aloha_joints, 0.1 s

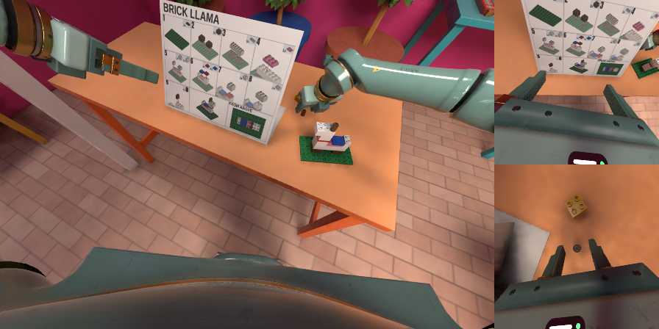R joints 101 33 -101 85 -129 67 27, 673 -158 32, 41 12 -90, 25 -97 -1, 46. L joints 59 66 -15 131 -131 98 -10, 519 273 251, 61 -35 -71, -50 -86 0, 110. Torso joints 181. Base. Camera 205 6 454, 47 4 -88, 9 -100 0
[1.023, 1.156, -0.269, 2.285, -2.293, 1.715, -0.172, 1.00, 1.771, 0.578, -1.756, 1.488, -2.251, 1.167, 0.478, 0.41, 0.181, 0.000, 0.000, 0.000]

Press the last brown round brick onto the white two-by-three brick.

[1.023, 1.156, -0.268, 2.285, -2.293, 1.715, -0.172, 1.00, 1.748, 0.568, -1.756, 1.465, -2.260, 1.145, 0.481, 0.41, 0.181, 0.000, 0.000, 0.000]
